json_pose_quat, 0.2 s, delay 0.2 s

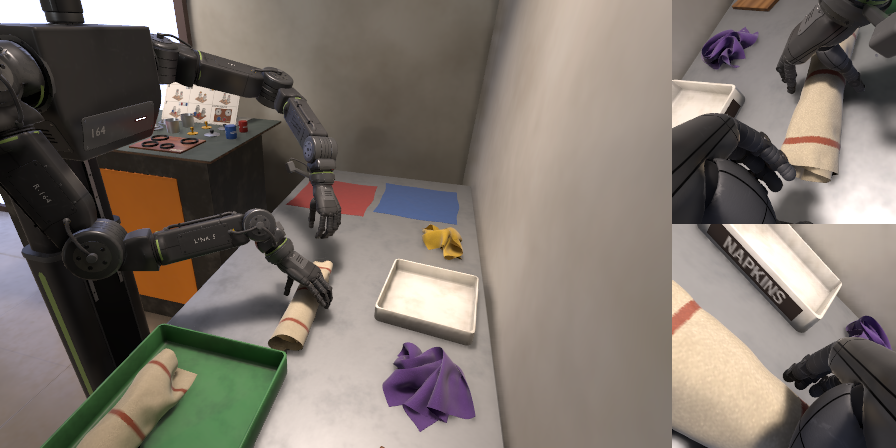R 532 -8 834, 3 0 -100, 100 0 3, 81, tips 13 -11 103, 17 87 105, 4 90 105, -11 91 102, -24 88 86. L 499 155 913, -26 0 -96, -69 70 19, 32, tips 13 -17 104, 18 -61 105, 3 -62 105, -10 -62 102, -23 -64 92. Base. Camera 755 -643 1383, -22 85 -48, 97 26 3
{"right": {"position": [0.532, -0.008, 0.834], "rotation": [0.013, 0.708, 0.706, 0.011], "gripper": 0.081, "thumb": [0.013, -0.011, 0.103], "index": [0.017, 0.087, 0.105], "middle": [0.004, 0.090, 0.105], "ring": [-0.011, 0.091, 0.102], "little": [-0.024, 0.088, 0.086]}, "left": {"position": [0.499, 0.155, 0.913], "rotation": [0.122, 0.383, -0.914, -0.051], "gripper": 0.032, "thumb": [0.013, -0.017, 0.104], "index": [0.018, -0.061, 0.105], "middle": [0.003, -0.062, 0.105], "ring": [-0.010, -0.062, 0.102], "little": [-0.023, -0.064, 0.092]}, "base": [0.000, 0.000, 0.000]}

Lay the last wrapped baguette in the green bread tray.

{"right": {"position": [0.533, -0.008, 0.823], "rotation": [0.012, 0.708, 0.706, 0.013], "thumb": [0.012, -0.010, 0.103], "index": [0.018, 0.089, 0.104]}, "left": {"thumb": [0.012, -0.016, 0.105], "index": [0.018, -0.062, 0.105], "little": [-0.024, -0.064, 0.092]}}
